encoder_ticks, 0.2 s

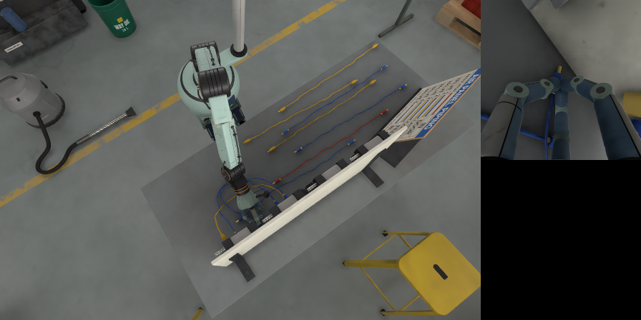R joints 20 42 96 -31 -24 84, 671 -205 875, 80 -9 -59, 19 -90 40, 1, tips 0 -9 145, 7 3 144, -7 5 144. Torso joints 243. Base. Camera 844 -285 2083, -35 13 -93, 54 84 -8
2272,2528,3144,1695,1773,3002,1,0,-9,145,7,3,144,-7,5,144,243,0,0,2048

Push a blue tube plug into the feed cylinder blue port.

2275,2490,3185,1690,1770,3005,19,0,-20,146,17,10,146,-18,10,146,243,0,0,2048
